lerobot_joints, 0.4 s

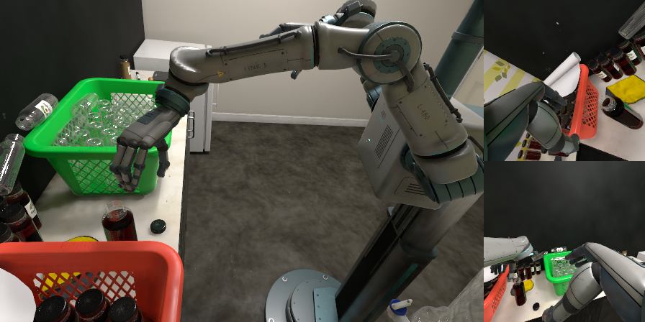R joints 139 43 88 125 51 84 -85, 454 30 474, 40 56 -73, 91 -31 26, 93, tips 15 -10 122, 21 103 119, 4 105 123, -13 105 119, -28 101 98. L joints 139 -5 -4 68 117 71 -128, 662 317 299, -9 24 -97, -57 -81 -15, 60, tips 15 -10 122, 21 -85 123, 4 -85 123, -12 -86 120, -28 -87 105. Torso joints 783. Camera 457 678 635, 5 -81 -58, -98 -15 12
{"right_j1.pos": 138.9, "right_j2.pos": 43.4, "right_j3.pos": 87.5, "right_j4.pos": 125.5, "right_j5.pos": 51.4, "right_j6.pos": 84.4, "right_j7.pos": -84.7, "right_grip.pos": 100, "right_thumb_x.pos": 14.8, "right_thumb_y.pos": -9.7, "right_thumb_z.pos": 122.0, "right_index_x.pos": 21.3, "right_index_y.pos": 103.4, "right_index_z.pos": 119.1, "right_middle_x.pos": 3.9, "right_middle_y.pos": 105.1, "right_middle_z.pos": 122.9, "right_ring_x.pos": -12.6, "right_ring_y.pos": 105.4, "right_ring_z.pos": 119.5, "right_little_x.pos": -28.4, "right_little_y.pos": 101.5, "right_little_z.pos": 98.4, "left_j1.pos": 139.1, "left_j2.pos": -5.0, "left_j3.pos": -4.0, "left_j4.pos": 68.5, "left_j5.pos": 116.6, "left_j6.pos": 70.7, "left_j7.pos": -127.5, "left_grip.pos": 64, "left_thumb_x.pos": 14.7, "left_thumb_y.pos": -10.3, "left_thumb_z.pos": 122.0, "left_index_x.pos": 21.0, "left_index_y.pos": -85.3, "left_index_z.pos": 123.2, "left_middle_x.pos": 4.0, "left_middle_y.pos": -84.8, "left_middle_z.pos": 123.1, "left_ring_x.pos": -12.5, "left_ring_y.pos": -86.0, "left_ring_z.pos": 119.6, "left_little_x.pos": -27.6, "left_little_y.pos": -86.6, "left_little_z.pos": 105.1, "t1.pos": 783.4}

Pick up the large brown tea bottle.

{"right_j1.pos": 138.9, "right_j2.pos": 43.4, "right_j3.pos": 87.5, "right_j4.pos": 125.4, "right_j5.pos": 51.4, "right_j6.pos": 84.4, "right_j7.pos": -84.7, "right_grip.pos": 100, "right_thumb_x.pos": 14.8, "right_thumb_y.pos": -9.7, "right_thumb_z.pos": 122.0, "right_index_x.pos": 21.3, "right_index_y.pos": 103.4, "right_index_z.pos": 119.1, "right_middle_x.pos": 3.9, "right_middle_y.pos": 105.1, "right_middle_z.pos": 122.9, "right_ring_x.pos": -12.6, "right_ring_y.pos": 105.3, "right_ring_z.pos": 119.5, "right_little_x.pos": -28.4, "right_little_y.pos": 101.5, "right_little_z.pos": 98.4, "left_j1.pos": 129.2, "left_j2.pos": -2.1, "left_j3.pos": -0.1, "left_j4.pos": 55.2, "left_j5.pos": 114.5, "left_j6.pos": 70.0, "left_j7.pos": -144.6, "left_grip.pos": 64, "left_thumb_x.pos": 14.8, "left_thumb_y.pos": -10.0, "left_thumb_z.pos": 122.0, "left_index_x.pos": 21.0, "left_index_y.pos": -84.6, "left_index_z.pos": 123.2, "left_middle_x.pos": 4.1, "left_middle_y.pos": -85.0, "left_middle_z.pos": 123.1, "left_ring_x.pos": -12.5, "left_ring_y.pos": -86.2, "left_ring_z.pos": 119.9, "left_little_x.pos": -27.6, "left_little_y.pos": -86.7, "left_little_z.pos": 105.6, "t1.pos": 783.3}
